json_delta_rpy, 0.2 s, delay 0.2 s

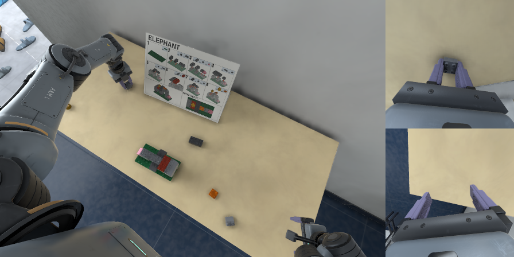R 329 -330 111, 0 0 -100, 84 54 0, 94. L 451 656 21, 0 0 -100, 98 -21 0, 31. Base. Camera 205 34 837, 29 22 -93, 60 -80 0

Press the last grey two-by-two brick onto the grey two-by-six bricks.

{"left": {"position": {"x": -14.1, "y": -24.5, "z": 14.7}, "rotation": {"roll": 0.1, "pitch": -0.1, "yaw": -5.2}, "grip": 0.00}}
